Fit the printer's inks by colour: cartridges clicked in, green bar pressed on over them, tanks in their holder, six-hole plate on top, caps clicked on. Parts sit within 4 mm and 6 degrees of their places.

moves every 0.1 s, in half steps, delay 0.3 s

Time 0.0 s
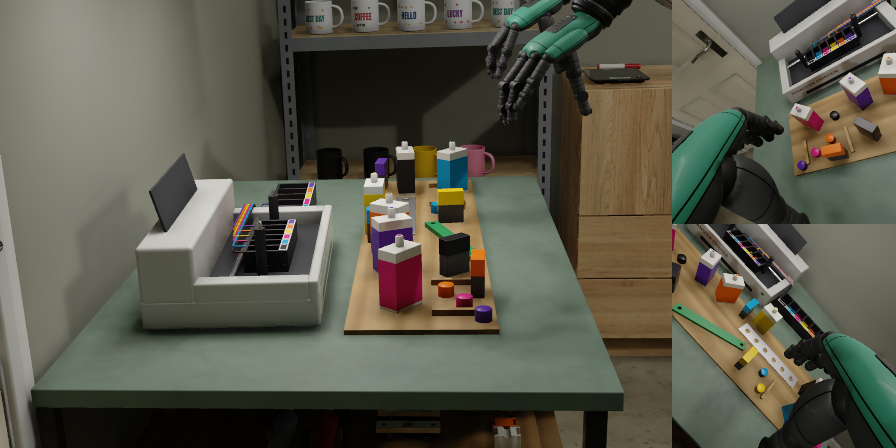C517 R583559682499600500402499480096t515488623i521606624m504606625r487607622l472604602e668528745 L570560581500600500598500519096t515512623i521394624m504394625r487393622l472396602e647552530

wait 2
Ri501500500r500489501l500498501
Ri502500500m501500500r500458494l502476507
Ri502500500m502500500r502437467l506446496
Rm502500500r503450448l507439468
Rl505462455
Rl501489465
Rl500500486
Rr500501495l501500495
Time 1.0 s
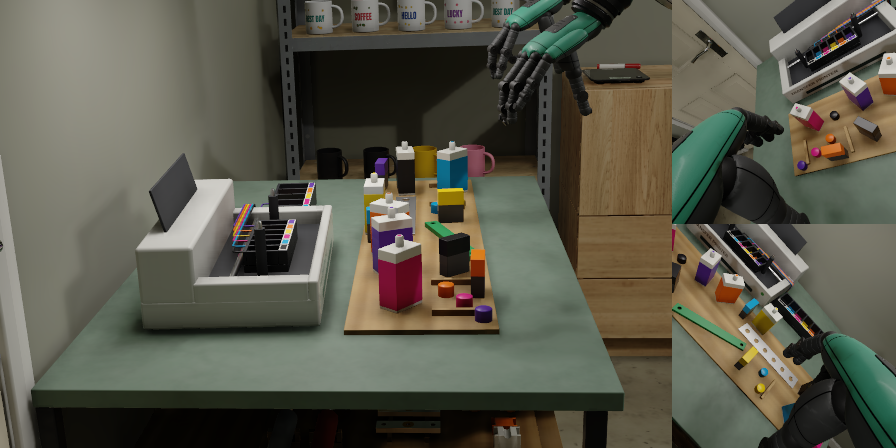C517 R583559682499600500402499480096t515488623i523605624m506606625r489543590l477549597e668528745 L570560581500600500598500519096t515512623i521394624m504394625r487393622l472396602e647552530

Rl501501496
R499498506498502499500l500501497
R496498514497504501500r500500499l500501499
R494500523495508502500e507514508
R492500532493510501500e513516510
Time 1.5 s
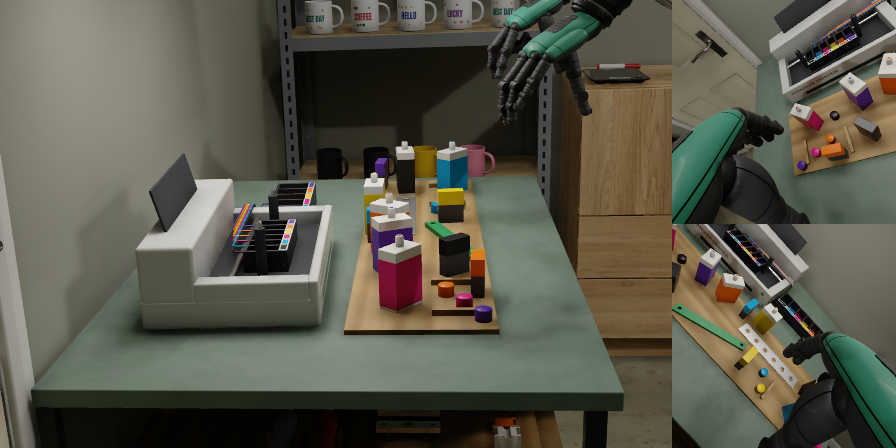C517 R583559682499600500402499480096t515488623i523606624m506606625r490540567l479538561e668528745 L570560581500600500598500519096t515512623i521394624m504394625r487393622l472396602e647552530

R490502540489512499500e512522512 L502498501
R488504545487514500500e510532516
R484508548487516500500e509538518
R484512548485516500500e508542517
R483518545483516499500e504546515
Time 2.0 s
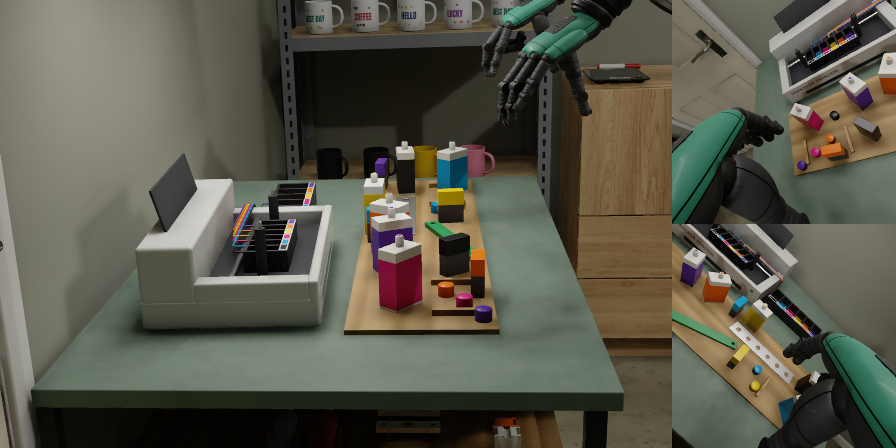C517 R581560688499600494401498487096t515488623i523606624m506606625r490540566l479539560e670532747 L570560581500600500598500519096t515512623i521394624m504394625r487393622l472396602e647552530

R481524540481514498500e500550513
R480532535482512496500e495550511
R476536524483512494500e483554508
R473538512483510494500e474554503
R469540496483506494500e467552500
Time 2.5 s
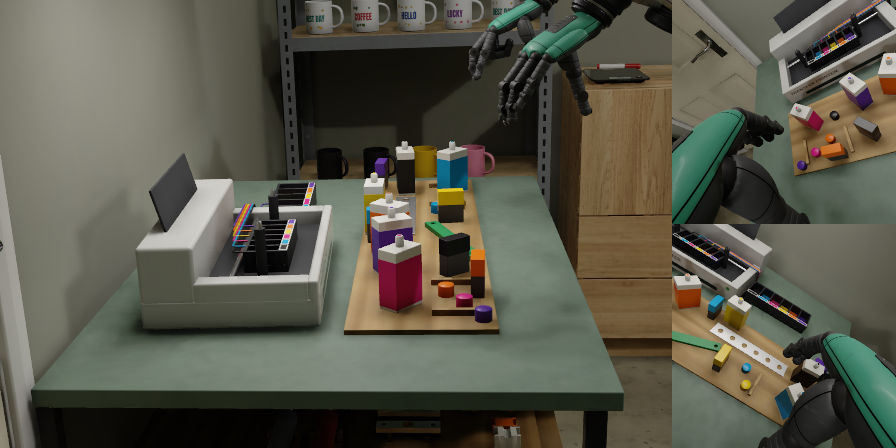C517 R577563699498598479400498501096t515488623i523606624m506606625r490540566l479539560e671544752 L570560581500600500598500519096t515512623i521394624m504394625r487393622l472396602e647552530

R466540482485502493500
R466540469490498493500e452542489 Le498500499
R465538457494496493500e448534484
R462528445497494496500e441518479
R463526437500494496500e437514473
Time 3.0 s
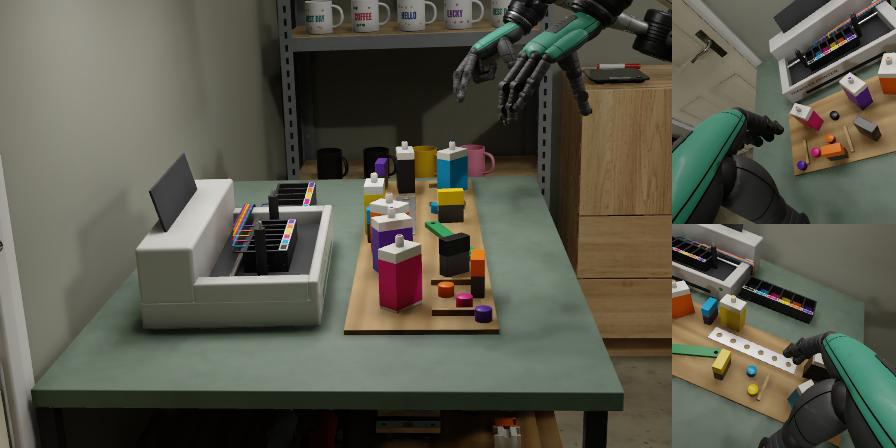C517 R569573700501593464400504508096t515488623i523606624m506606625r490540566l479539560e664558752 L570560581500600500598500519096t515512623i521394624m504394625r487393622l472396602e647552530

R467518438506494496500e444502474
R470512437510492498500e442490469
R471504440513492500500e446480468
R472500445517494501500e453472469
R475496453518496504500e459468470
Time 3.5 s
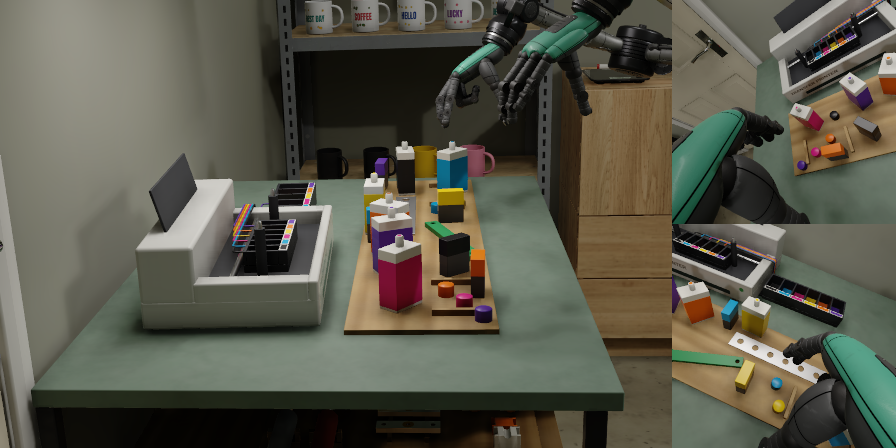C517 R560581686508592462401510503096t515488623i523606624m506606625r490540566l479539560e649563746 L570560581500600500598500519096t515512623i521394624m504394625r487393622l472396602e647552530

R476490462520496505500e467464471
R479486470522498506500e471460471
R481484480521500507500e477458474
R483482485519500507500e482460476
R484482492519500507500e485464480
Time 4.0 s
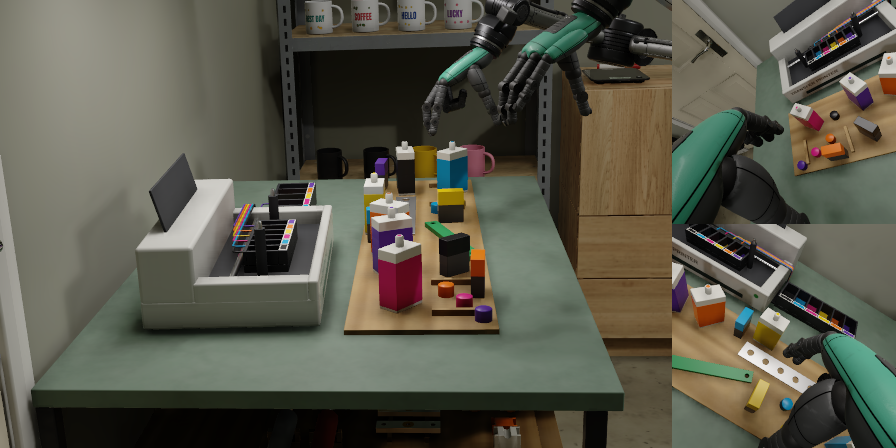C517 R553581673509597477400509499096t515488623i523606624m506606625r490540566l479539560e637556737 L570560581500600500598500519096t515512623i521394624m504394625r487393622l472396602e646552530

R486480498516502508500e491468481
R488484501515502507500e494472484
R491486500511502505500e495476487
R496490500507502503500e497486492
R497492501e498490495
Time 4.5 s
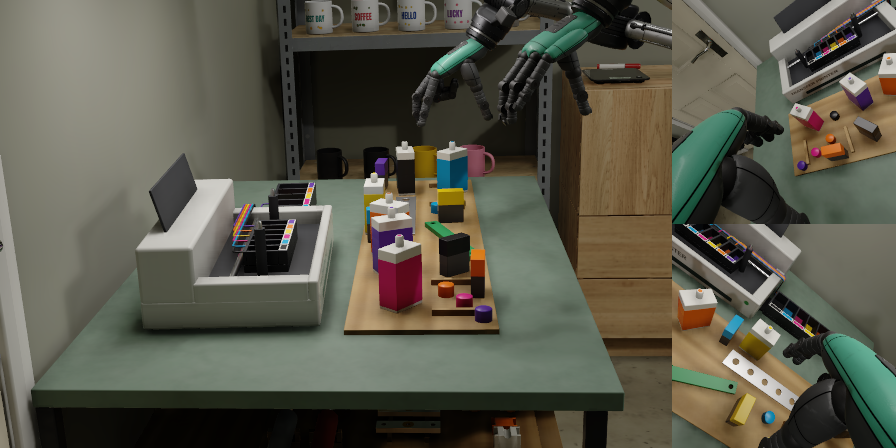C517 R548577671503600494400503500096t515488623i523606624m506606625r490540566l479539560e632546731 L570560581500600500598500519096t515512623i521394624m504394625r487393622l472396602e647552530

R501498503502500501500
hold
hold
hold
R501506498t500503501i500494501m500497500
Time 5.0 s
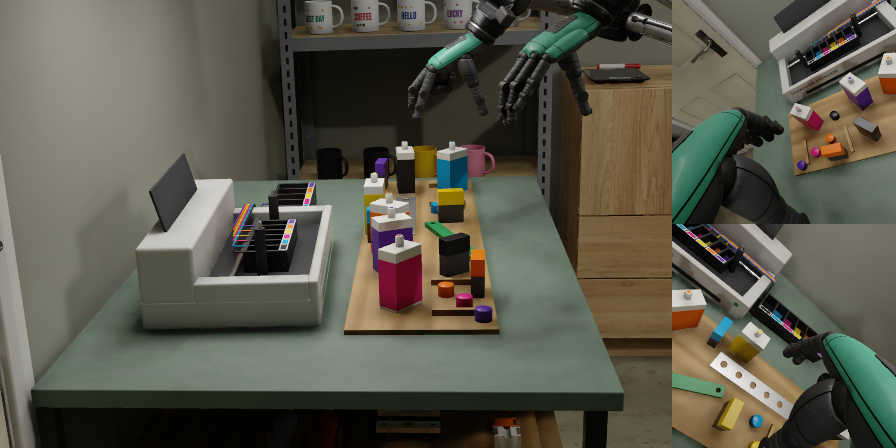C517 R546575671500600500400500501096t515488623i523606624m506606625r490540566l479539560e632542729 L570560581500600500598500519096t515512623i521394624m504394625r487393622l472396602e647552530

R501518498t500509501i500488501m500491500
R503546499t500512501i501486501m500488500
R502570501t500511500i501488500m500488500
R502586501t500511500i500496500m500488500
R500586500t500506500i500496500m500495500
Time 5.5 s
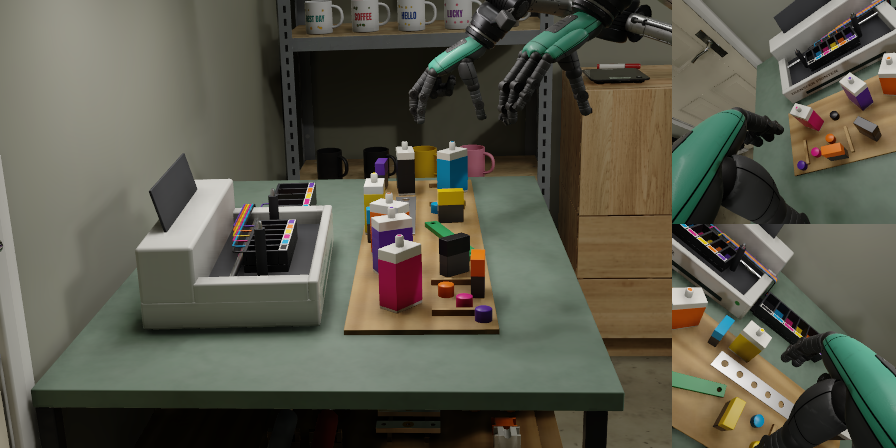C517 R546577671500600500400500501089t515494624i523596626m506600625r490540566l479539560e632543729 L570560581500600500598500519096t515512623i521394624m504394625r487393622l472396602e647552530

R502576501t500505500m500495500e498520504
R503560499t500509500i500495500r500500499l500500499e499510502
R503544499t500502500i500499500r500499500l500500499
R501530498l500499500
R500514500l500500501
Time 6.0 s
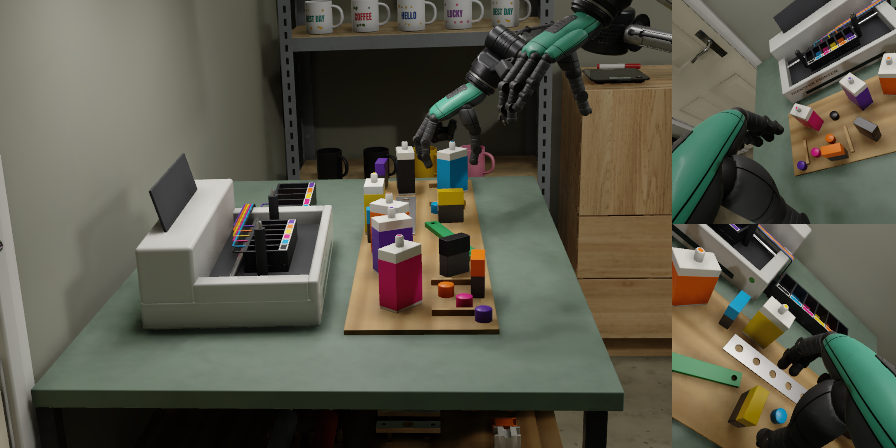C517 R546598671500600500400500502065t515507624i524586626m506587625r490540566l479539560e632549731 L570560581500600500598500519096t515512623i521394624m504394625r487393622l472396602e647552530

hold
Rr500501500
hold
R500502500t500503500i500498500m500497500
R500514500t500505500i500496500m500495500
R497526501t500505500i500496500m500495500
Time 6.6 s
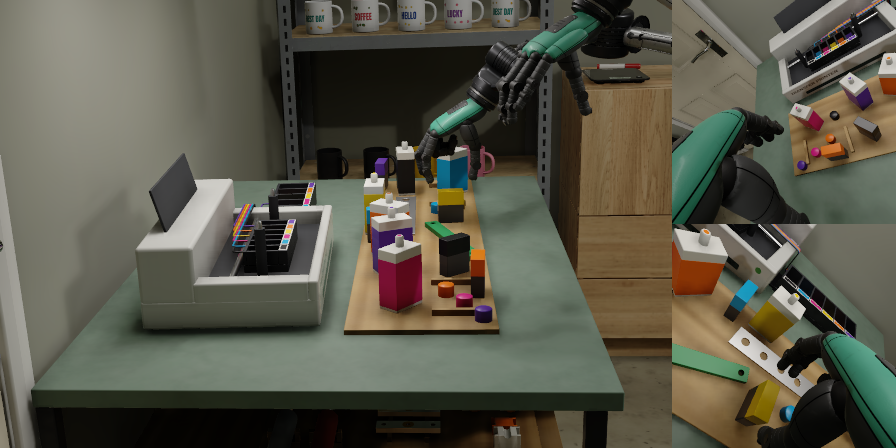C517 R547603671500600500400500501062t515508624i524586626m506586625r490540566l479539560e632551732 L570560581500600500598500519096t515512623i521394624m504394625r487393622l472396602e646552530

R498530499t500505500i500496500m500495500
R500528500t500504500i500495500m500495500
R502522501t500504500i500495500m500495500
R502514501t500504500i500495500m500495500
R500506500t500504500i500494500m500495500
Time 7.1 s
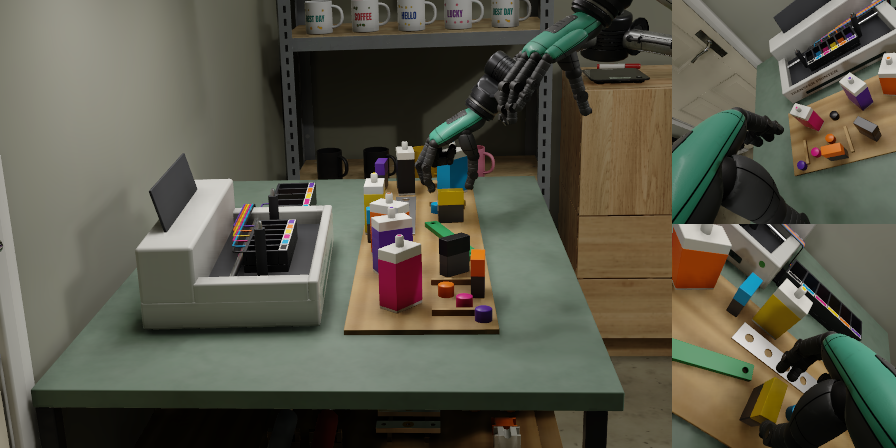C517 R546608671500600500400500502051t515514624i524581626m506579625r490540566l479539560e631552731 L570560581500600500598500519096t515512623i521394624m504394625r487393622l472396602e646552530

R500504500t500499500i500494500m501500500
Rt500503499i500498499m500498499l500500499
Rt500511499i499497499m500496499r500500498l500500498
Rt501518497i499494499m500493498r500500497l501500497
Rt501518497i499493499m500492498
